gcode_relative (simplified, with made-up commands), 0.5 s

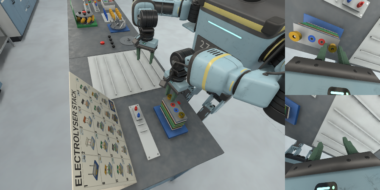R 381 -198 185, 1 1 -100, 60 -80 0, 65. L 376 53 136, 1 0 -100, -2 -100 0, 34. Base. Camera 713 333 619, -35 -54 -76, -88 48 6

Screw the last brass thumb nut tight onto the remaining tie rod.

T2 G91 G1 X0.1 Y0.1 Z-0.3 A-0.4 B0.1 C55.0 S33.9
